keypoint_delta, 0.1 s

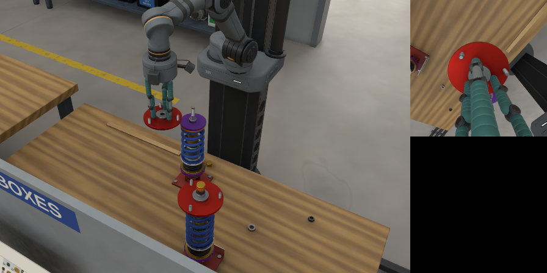R -117 798 1053, 0 100 -1, -74 1 67, 43. Base. Camera 1159, 2 65 76, 100 -2 0

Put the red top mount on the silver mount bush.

R518472513500499512499499492
